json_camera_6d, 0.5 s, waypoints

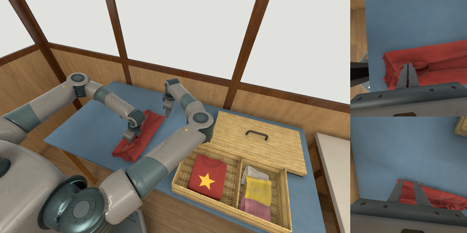R -47 -20 1064, -13 57 81, -30 76 -58, 37. L -280 148 986, -34 54 77, 38 -67 64, 3. Base. Camera 1658, 1 -69 -72
{"right": {"position": [-0.047, -0.020, 1.064], "rotation": [0.944, 0.322, -0.075, -0.303, 0.756, -0.580], "gripper": 0.037}, "left": {"position": [-0.280, 0.148, 0.986], "rotation": [-0.861, -0.508, -0.020, 0.379, -0.669, 0.639], "gripper": 0.003}, "base": [0.000, 0.000, 0.000]}

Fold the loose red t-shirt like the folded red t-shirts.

{"right": {"position": [-0.047, -0.020, 1.064], "rotation": [0.944, 0.321, -0.076, -0.303, 0.756, -0.580], "gripper": 0.037}, "left": {"position": [-0.310, 0.121, 0.976], "rotation": [-0.875, -0.483, 0.018, 0.380, -0.665, 0.643], "gripper": 0.000}, "base": [0.000, 0.000, 0.000]}
